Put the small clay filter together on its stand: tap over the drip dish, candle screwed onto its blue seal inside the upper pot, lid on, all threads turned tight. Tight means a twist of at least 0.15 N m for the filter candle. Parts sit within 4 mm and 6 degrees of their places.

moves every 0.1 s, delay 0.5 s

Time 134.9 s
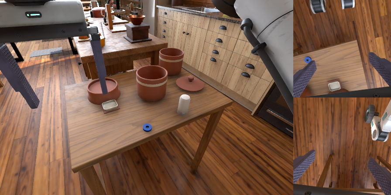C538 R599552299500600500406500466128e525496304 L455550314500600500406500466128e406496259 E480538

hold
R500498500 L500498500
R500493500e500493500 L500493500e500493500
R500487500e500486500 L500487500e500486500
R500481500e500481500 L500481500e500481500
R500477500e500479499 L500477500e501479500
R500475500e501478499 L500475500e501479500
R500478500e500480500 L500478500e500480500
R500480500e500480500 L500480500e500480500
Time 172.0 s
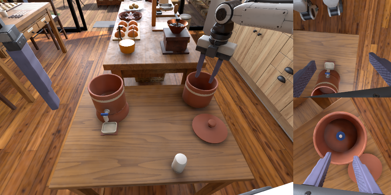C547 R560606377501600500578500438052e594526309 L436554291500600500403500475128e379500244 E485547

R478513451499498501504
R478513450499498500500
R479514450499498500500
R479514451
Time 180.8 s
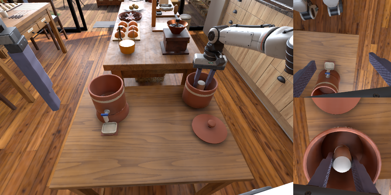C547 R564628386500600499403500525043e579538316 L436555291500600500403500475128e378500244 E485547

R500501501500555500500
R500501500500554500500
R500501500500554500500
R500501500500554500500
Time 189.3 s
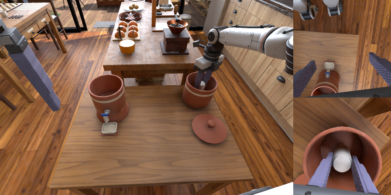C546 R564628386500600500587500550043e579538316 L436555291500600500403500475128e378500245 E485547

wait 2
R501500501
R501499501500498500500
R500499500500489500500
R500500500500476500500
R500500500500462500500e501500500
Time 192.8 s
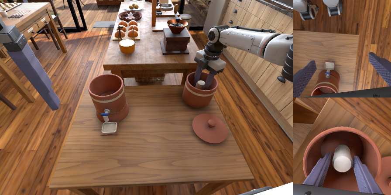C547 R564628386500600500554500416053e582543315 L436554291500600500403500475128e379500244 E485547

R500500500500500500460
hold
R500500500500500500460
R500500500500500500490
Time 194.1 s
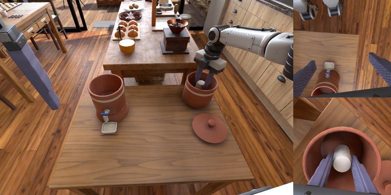C547 R564627386500600500551500414043e582542315 L436554291500600500403500475128e379500244 E485547

R500501500500553500500
R500501500500553500500
R500501500500554500500
R500501500500554500500e498498502
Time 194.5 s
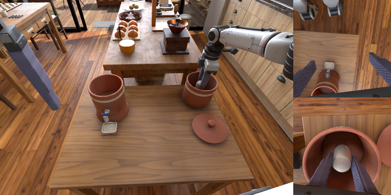C547 R564628386500600500476500403043e581542316 L436554291500600500403500475128e379500244 E485547

R500501500500553500500
R500501500500553500500
R500501500500554500500e498498502
R500501500500554500500
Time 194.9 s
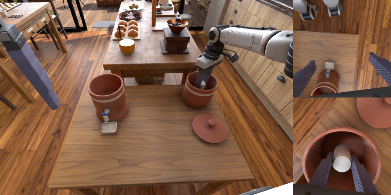C547 R564627386500600500413500450043e581541316 L436554291500600500403500475128e379500244 E485547

R500501500500553500500
R500501500500553500500e499498501
R500502500500553500500
R500502500500553500500
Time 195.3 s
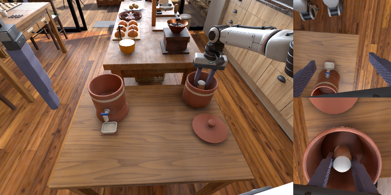C547 R564627386500600500404500529043e581540316 L436554291500600500403500475128e379500244 E485547

R500502500500554500500e498497501 Le500500500
R500502500500554500500
R500502500500553500500
R500502500500551500500
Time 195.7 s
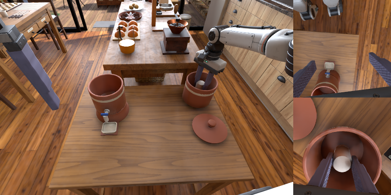C547 R564628386500600500455500589043e580539316 L436554291500600500403500475128e379500244 E485547

R500502500500542500500e498498501 Le500500500
R500502500500530500500
R500502500500516500500
R499502500500506500500
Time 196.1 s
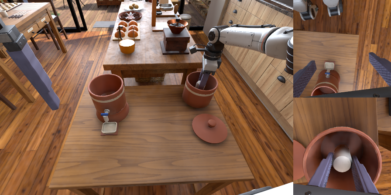C546 R564628386500600500535500594043e580538316 L436554291500600500403500475128e379500244 E485547

R499502500500501500500
hold
R500502500500499500510
hold
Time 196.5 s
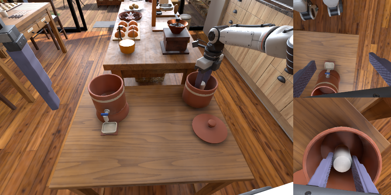C546 R564628386500600500583500555043e579538316 L436554291500600500403500475128e379500244 E485547

hold
hold
R500499501500498500500
R500499500500488500500
R499500500500476500500
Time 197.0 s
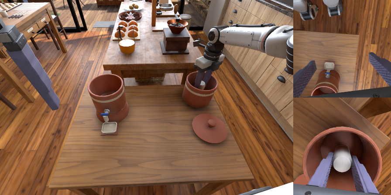C546 R564628386500600500586500550043e579538316 L436554291500600500403500475128e379500244 E485547

R500500500500462500500
R500500500500451500500e501500500
R500500500500446500500
R500499500500445500500
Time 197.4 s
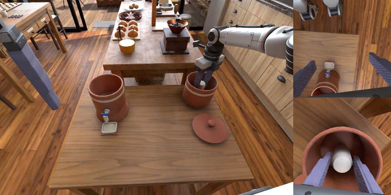C547 R564628386500600500586500552053e579538316 L436554291500600500403500475128e379500244 E485547

R501500500500446500500
R500500500500446500500e500502501
R500500500500445500500
R499500500500445500500
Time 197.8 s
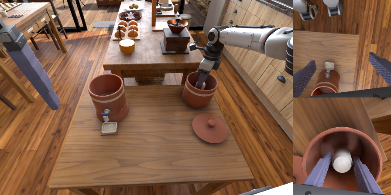C547 R564628386500600500555500583053e580539316 L436554291500600500403500475128e379500244 E485547

R500500500500445500500e500500500
R500500500500445500500
R500499500500446500500
R501500499500446499500
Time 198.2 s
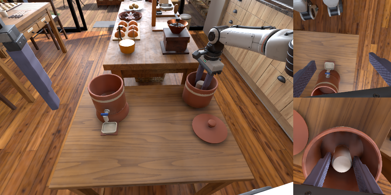C547 R564628386500600500466500594053e580540316 L436554291500600500403500475128e379500244 E485547

R500500500500445499500e499499500
R500500500500445500500
R499500501500446500500
R500500500500446500500
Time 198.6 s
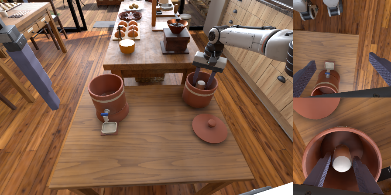C547 R564628386500600500407500537053e581540316 L436554291500600500403500475128e379500244 E485547

R500500500500445500500e501500499
R501500500500445500500
R500499500500445500500
R500500500500447500500
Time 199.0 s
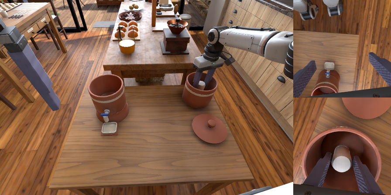C547 R564628386500600500410500457053e581541316 L436555291500600500403500475128e379500244 E485547

R500500501500457500500e499499499
R500500500500470500500
R500500500500484500500
R500500500
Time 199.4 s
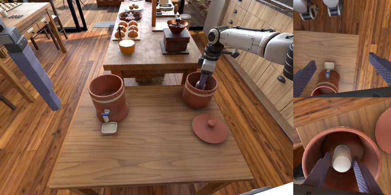C547 R564628386500600500462500408053e581542315 L436555291500600500403500475128e379500244 E485547

hold
R500500500500500500460
R500500500500500500460
R500500500500500500460
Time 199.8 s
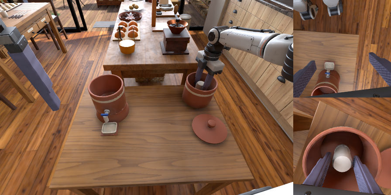C547 R564628386500600500535500406053e581543315 L436555291500600500403500475128e379500244 E485547

hold
R500500500500500500460
R500500500501500500490
R500500500501502500490
R500500500500514500490
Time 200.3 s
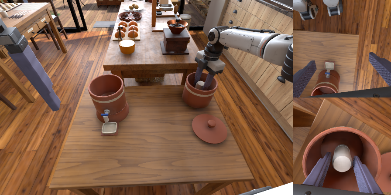C547 R564628386500600499540499408053e581543315 L436555291500600500403500475128e379500244 E485547

R500501500500528500500
R500501500500541500500
R500501500500551500500e499498502
R500502500500554500500
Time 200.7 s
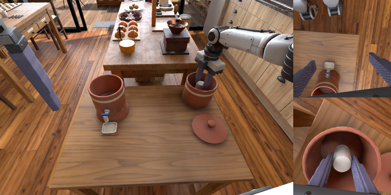C547 R564628386500600499540499408043e581543315 L436555291500600500403500475128e379500244 E485547

R500502500500554500500
R500502500500555500500e499498501
R500503500500555500500
R500503500500555500500
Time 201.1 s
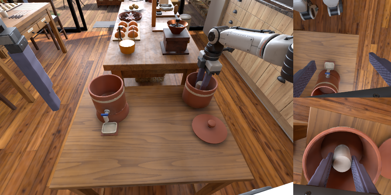C547 R564629386500600499511499401043e581543315 L436555291500600500403500475128e379500244 E485547

R500503500500555500500e500499500
R500503500500554500500
R500504500500554500500
R500504500500555500500e498497501
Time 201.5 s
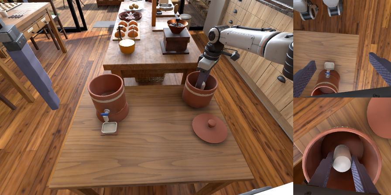C547 R564628386500600500435499424043e581541316 L436554291500600500403500475128e379500244 E485547

R500504500500555500500
R500505500500554500500
R500505500500554500500
R500505500500555500500
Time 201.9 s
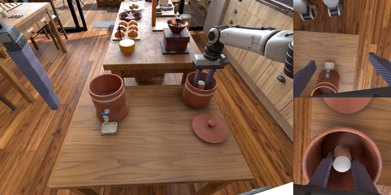C546 R564628386500600500400500508043e581541316 L436554291500600500403500475128e379500244 E485547

R500505500500555500500e498499501
R500505500500554500500e497496501
R500505500500553500500
R500505500500546500500
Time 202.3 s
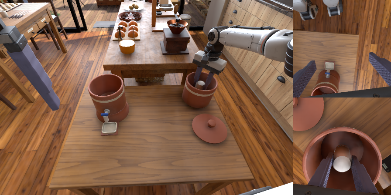C546 R564628386500600500431500572043e580540316 L436554291500600500403500475128e379500245 E485547

R500505500500535501500
R501505499500521501500
hold
hold
